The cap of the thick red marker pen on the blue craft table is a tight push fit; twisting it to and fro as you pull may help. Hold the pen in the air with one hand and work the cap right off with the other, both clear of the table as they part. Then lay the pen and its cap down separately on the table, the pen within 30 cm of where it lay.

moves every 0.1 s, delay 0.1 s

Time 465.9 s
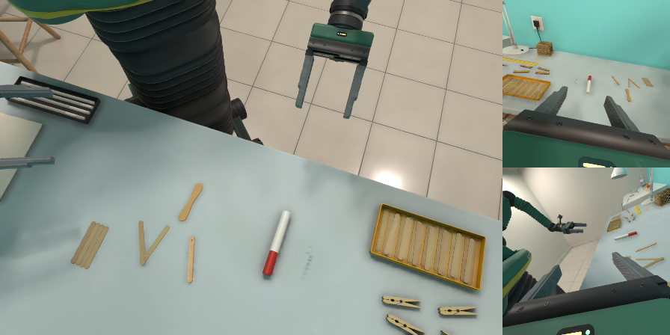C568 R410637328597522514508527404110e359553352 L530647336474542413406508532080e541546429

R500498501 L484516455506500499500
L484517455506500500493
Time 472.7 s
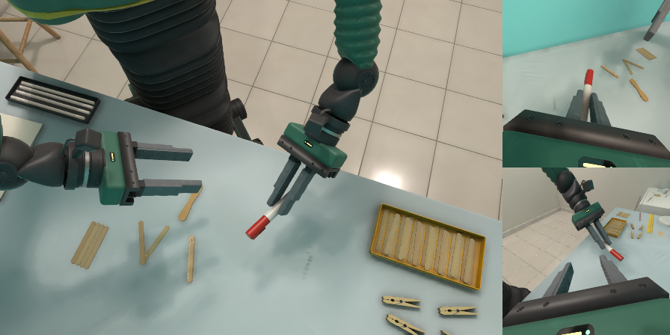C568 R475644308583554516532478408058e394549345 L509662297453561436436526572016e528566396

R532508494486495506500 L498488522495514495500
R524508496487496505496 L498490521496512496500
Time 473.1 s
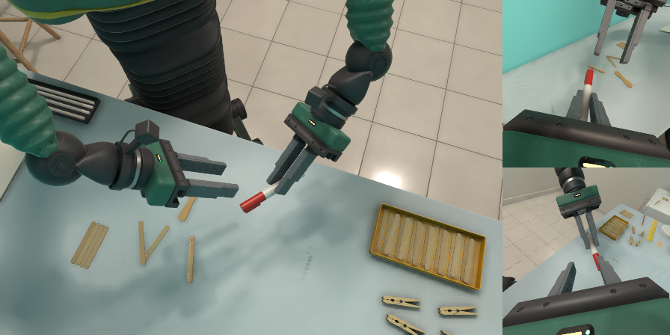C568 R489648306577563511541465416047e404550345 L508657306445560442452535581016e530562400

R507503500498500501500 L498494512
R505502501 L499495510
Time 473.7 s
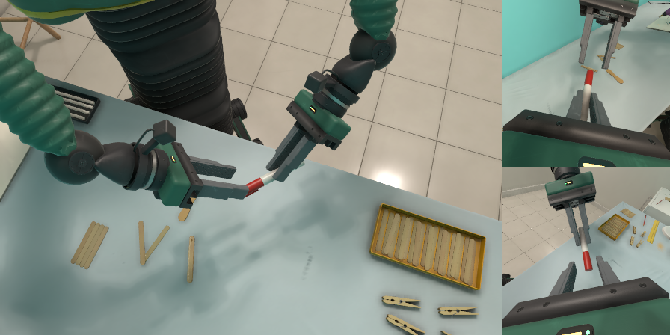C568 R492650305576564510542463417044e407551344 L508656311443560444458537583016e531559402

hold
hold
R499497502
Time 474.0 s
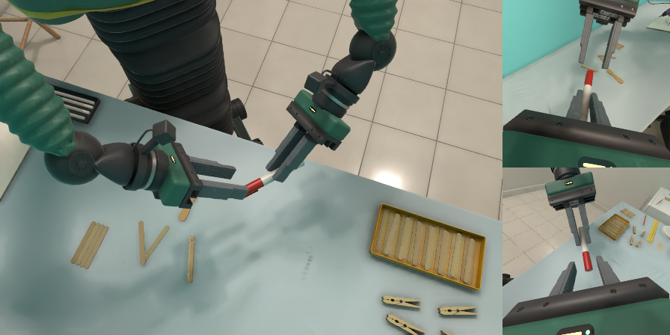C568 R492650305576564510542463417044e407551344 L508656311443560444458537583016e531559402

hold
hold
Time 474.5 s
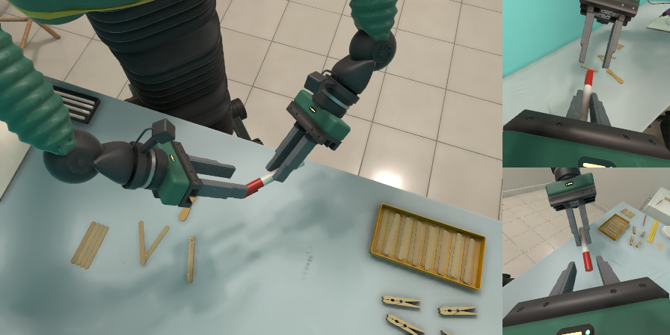C568 R492650306576564510542463417044e407551344 L508656311443560444458537583016e531559402

R513510503
R514510503
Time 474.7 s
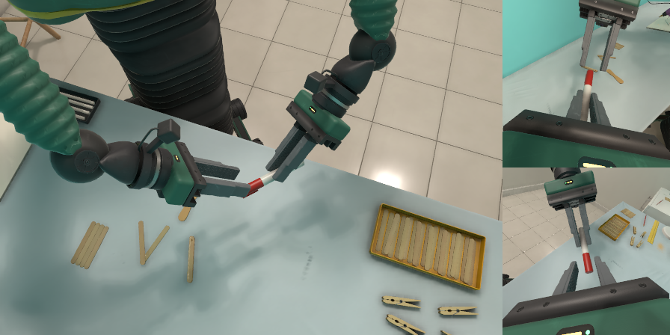C568 R494652306576564509542462417036e408552344 L508656311443561444458537583016e531559402

R511507503500500500500
R507504502
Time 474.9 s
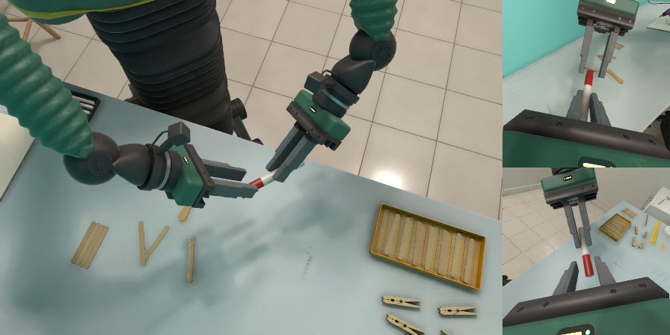C568 R497654306576564509542463417036e410554343 L508656311443561444458537583016e531559402

R503501502 L499498501
R501499501500500500497
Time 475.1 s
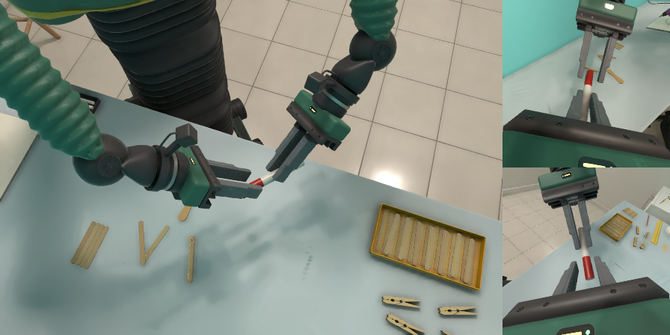C568 R499656307576564510542463417036e411556342 L508656311443560444458537583016e531559402

hold
R499499501500500500465
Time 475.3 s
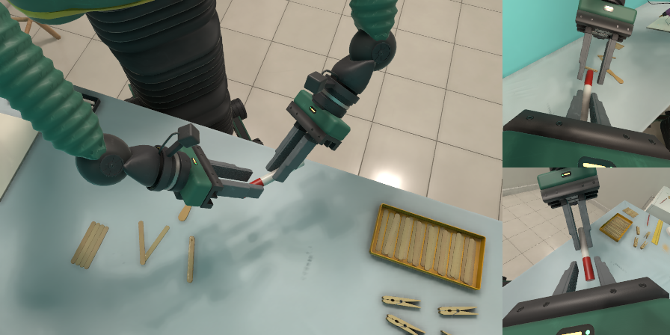C568 R499656307576564510542463417036e411556342 L508656311443560444458537583016e531559402

hold
hold
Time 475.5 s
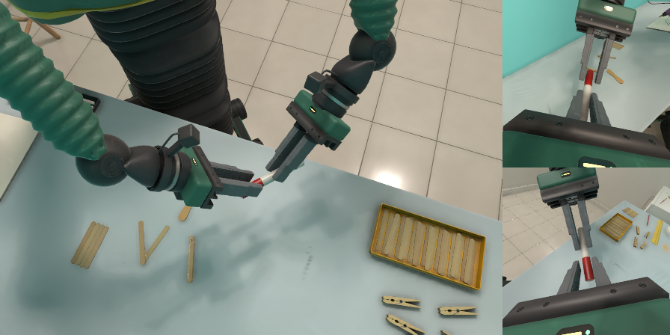C568 R499656307576565510542463417019e411556342 L508656311443561444458537583016e531559402

hold
L500498500
L500498500499499500500
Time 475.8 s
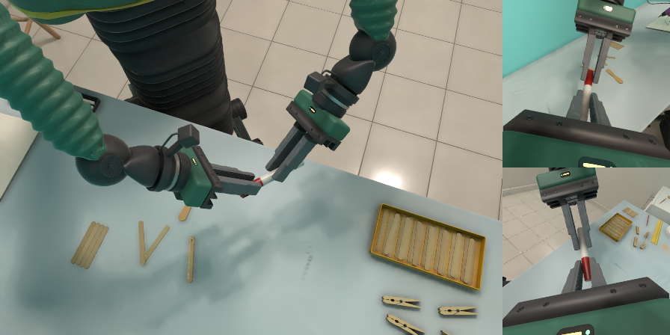C568 R499656306576564509542463417016e411556342 L508656311443561445458537583016e531559402

hold
hold
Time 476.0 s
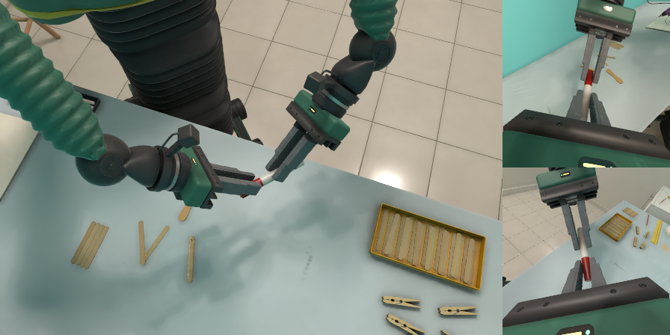C568 R499656306576564509542463417016e411556342 L508656311443560444458537583016e531559402

R498498501495500498500
R497498501492500496500
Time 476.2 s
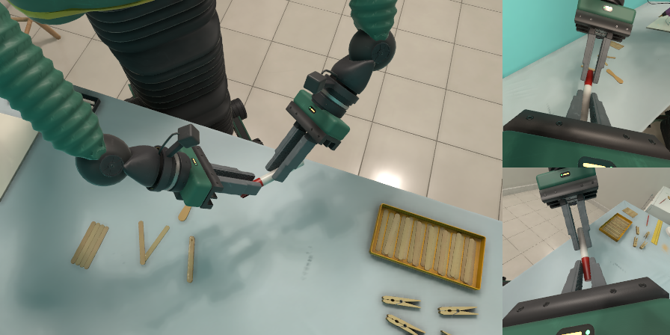C568 R499656306576564509542463417016e411556342 L508656311443560444458537583016e531559402

R496499500498499499500
R495499499506499503500
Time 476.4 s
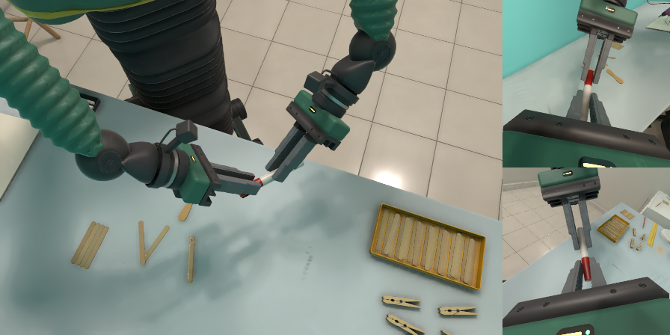C568 R499656306578563505540457419017e408556342 L508656311443560444459538583016e531559402

R495499499511500506500
R494499499511500506500
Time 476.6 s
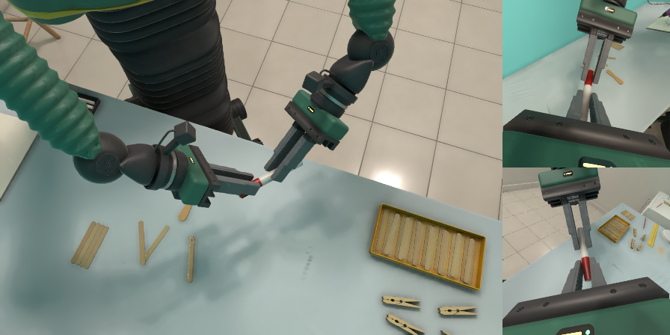C568 R498656306577563508542460418016e410556342 L507656311443560444457537583016e531559402

R493499498503500502500
R491499497494501498500
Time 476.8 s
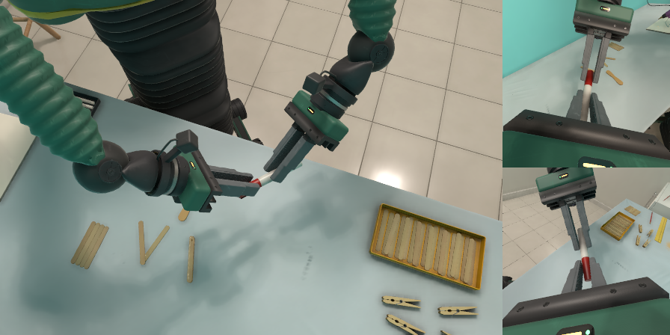C568 R498656306575565514543468416017e413557342 L507656311442560444457536583016e531559402

R490499496490501496500
R492498498491500496500
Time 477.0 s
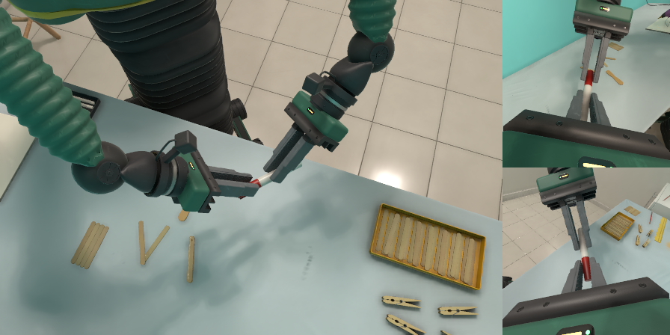C568 R497656305575565511542465416016e411556342 L508656310443560444458537583016e531559402

R492498498498500500500
R491498497505500503500
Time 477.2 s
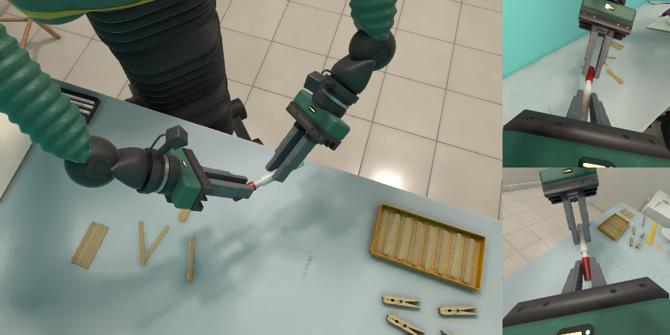C568 R495656305578563506541457419016e407556341 L508656311443560444458537583016e531559402

R489499495
R486499494502500501500
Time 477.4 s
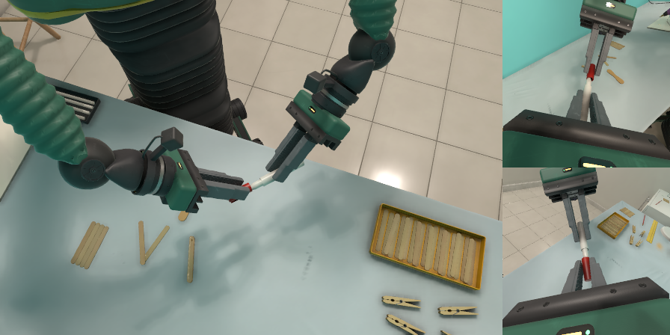C568 R493656304576564508542461418016e408556342 L508656311444560444458537582016e531559402

R485498493
R486498494
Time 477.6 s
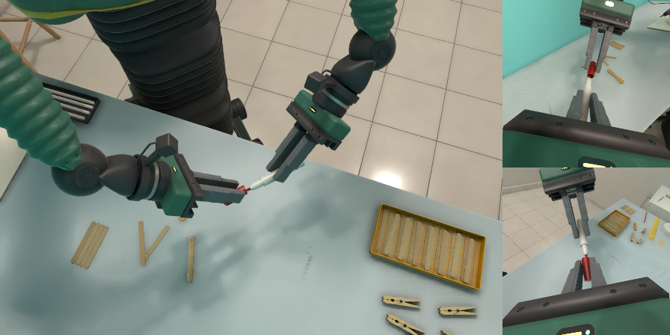C568 R491656302576565509542463417016e407556341 L508656311443560444458537582016e531559402

R491499497
R495499498
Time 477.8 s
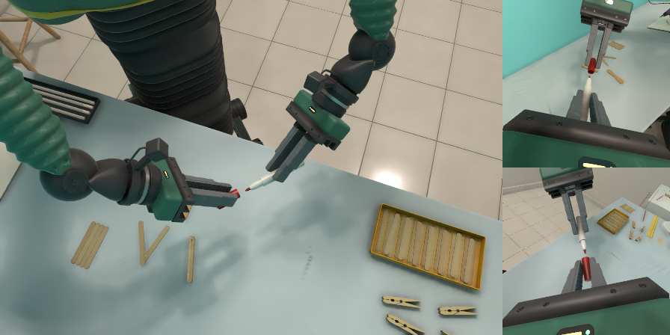C568 R488656301576565509542463417016e406556341 L508656311443560444458537582016e531559402

hold
hold
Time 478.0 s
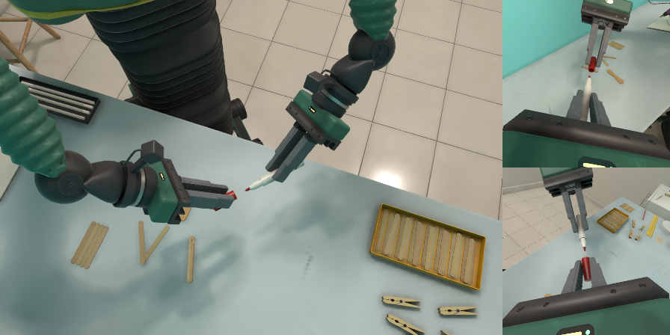C568 R486656300576565509542463417016e405556341 L508656311443560444458537582016e531559402

R499498501
hold
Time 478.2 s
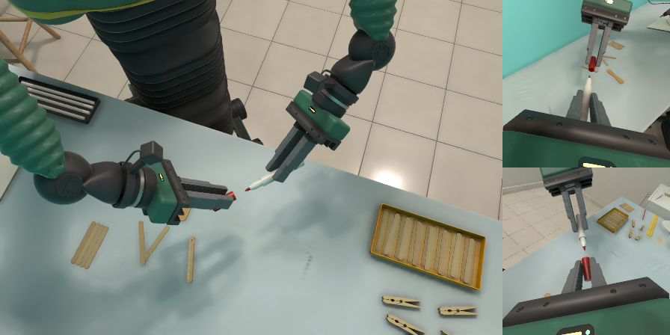C568 R486656300576565509542463417016e405556341 L508656311443560444458537582016e531559402

L500499500
R500501501501501500500 L501502498501498501500
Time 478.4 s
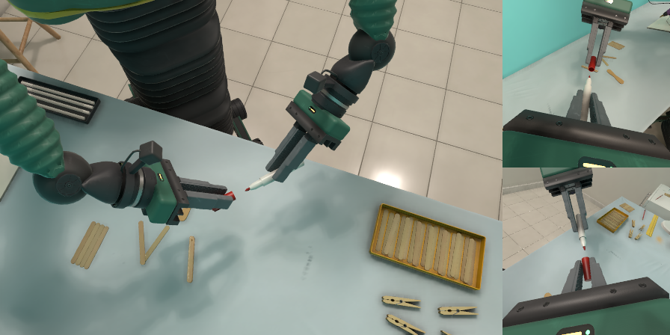C568 R486656300576565509542463417016e405556341 L508656311443560444458537582016e531559402

R499505500503503501500 L504505495503495503500
R499509500506506502500 L506508492504491504500
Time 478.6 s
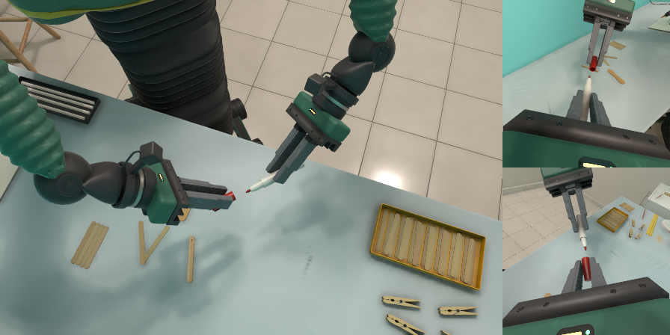C568 R486657300576565509541464416016e405556341 L508657310444560443455536582016e531559402

R499512499507508502500 L508512489505489504500
R499514499507508502500 L509514488506487505500
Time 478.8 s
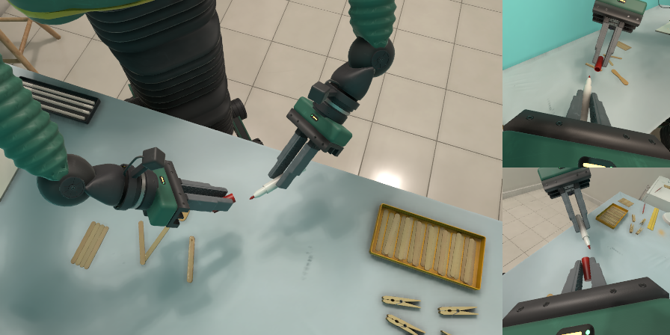C568 R486659300575565509537469413016e406557340 L510659308446560442449531580016e531561401

R499515500508509502500 L509515489506486506500
R499515500509509502500 L508515490506485506500
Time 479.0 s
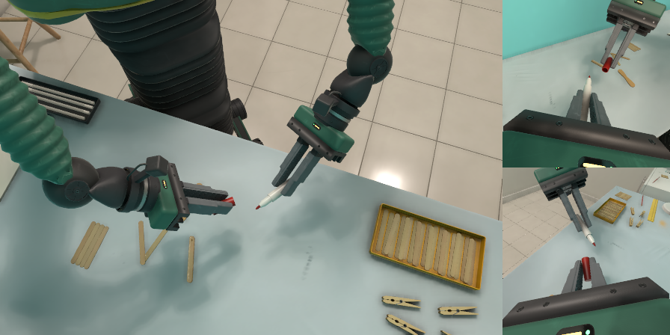C568 R486663299575566508532474409016e406559340 L512663305449561440440525576016e531564399

R499516501508509503500 L508516491506485506500
R498516500508509503500 L507517492506486506500
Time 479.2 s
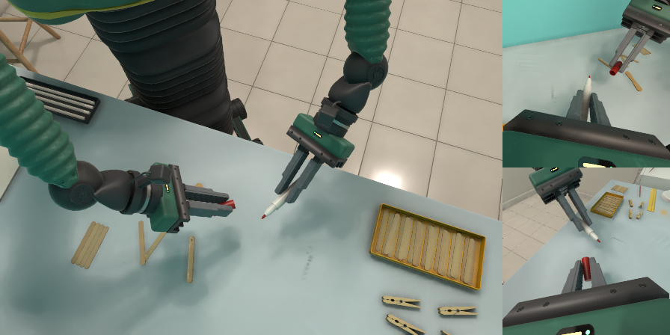C568 R486666299574566508526482405016e407561339 L514666302453562437431518570016e531566398

R498517500508510503500 L506517493506486506500
R499516500508510502500 L505517494506486506500
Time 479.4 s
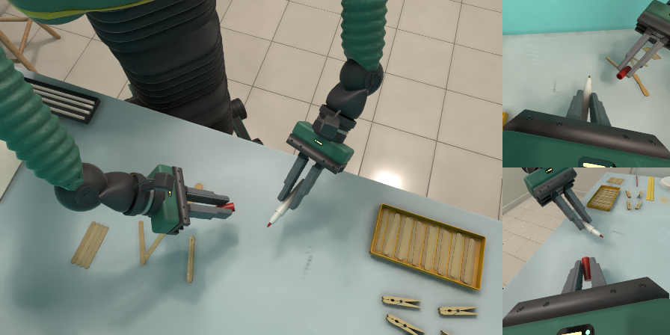C568 R485670299573568507520488403016e408563338 L515671301456563435423512563016e531569397

R500516501508509502500 L504516495506487506500
R499516500506507502500 L503516497505489504500
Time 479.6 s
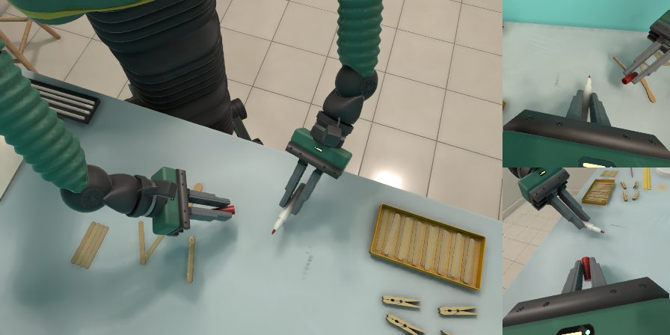C568 R485674299573568506513495401016e409566337 L516675299460564434417505555016e531572396

R499516500504505502500 L503515498503493502500
R499513500 L501514499501496501500
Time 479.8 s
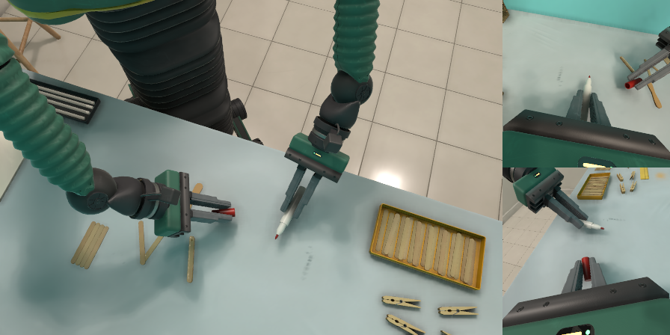C568 R485678299572569505508499400016e410568337 L517678298463565434413501549016e531574395

R499511501 L501512500
R500508501 L500508501500500500500
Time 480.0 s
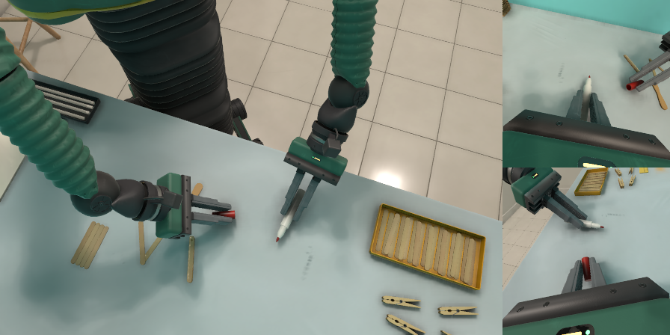C568 R485681299572570505507500400016e411571336 L517682298464565433412500548016e531577394

R500505501 L500504501
L500501501
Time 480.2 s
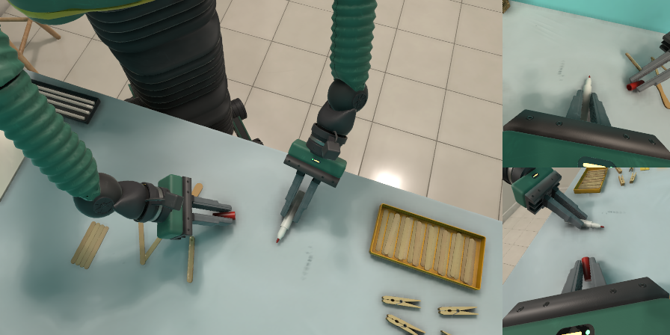C568 R485683299572570505507500400016e411572335 L517683298464565433412500548016e531579394

L500501501
hold
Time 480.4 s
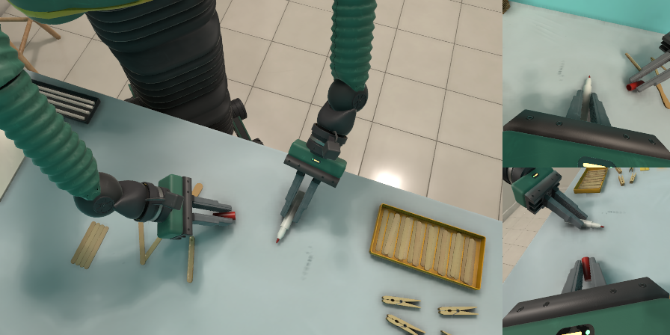C568 R485683299572570505507500400016e411573335 L517683298463565433412500548016e531580394

hold
L500499500500500500500
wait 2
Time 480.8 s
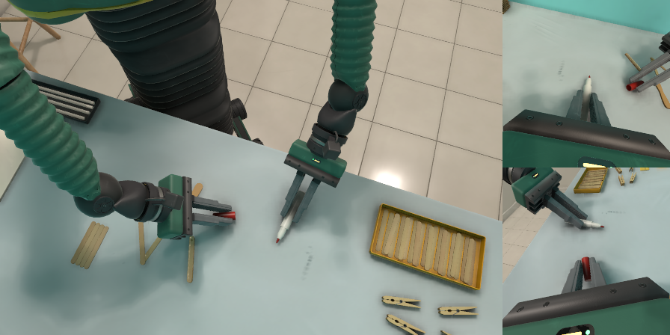C568 R485683299572570505507500400016e411573335 L517683298463564433412499548016e532580394

hold
R499500501500500500519 L499499501500500500519
hold
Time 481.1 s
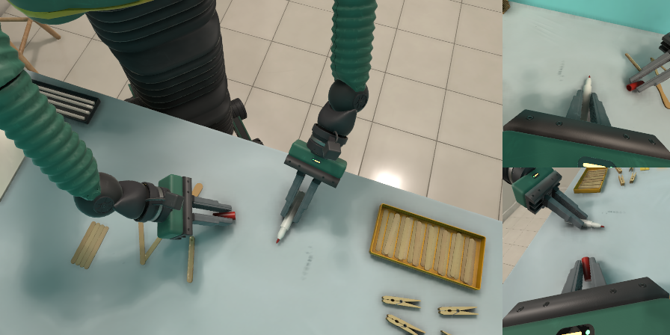C568 R485683299572570505507500400016e411573335 L517683298463564433412500548016e531580394

hold
hold
